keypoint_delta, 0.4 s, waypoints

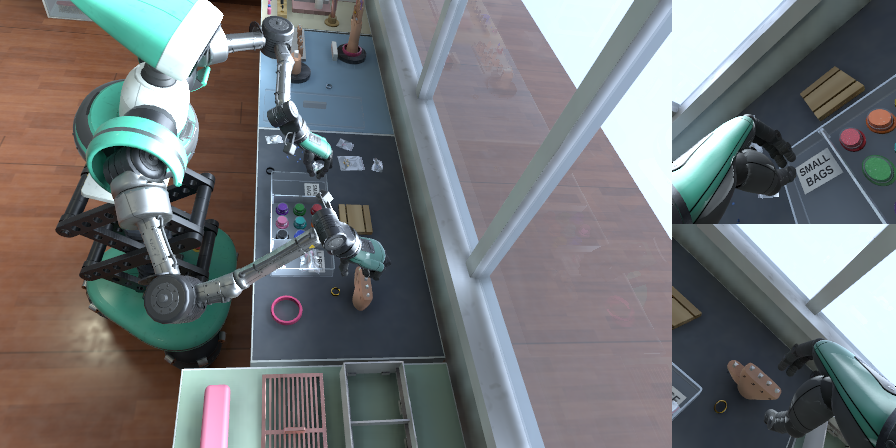R 184 901 589, 0 100 1, 97 0 25, 54, tips 15 12 124, 24 81 125, 7 81 125, -10 40 66, -21 39 60. L 83 996 972, 1 100 0, -100 1 -6, 3, tips 15 -37 125, 24 -56 125, 6 -56 125, -10 -40 65, -21 -39 60. Base. Camera 1827, 11 78 62, 99 -14 0

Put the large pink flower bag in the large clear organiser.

R500500500505500501496500499t500500500i500500500m500500500r500500500l500500500 L495546495502500500493500499t500500500i500500500m500500500r499499500l501500500 B500500500
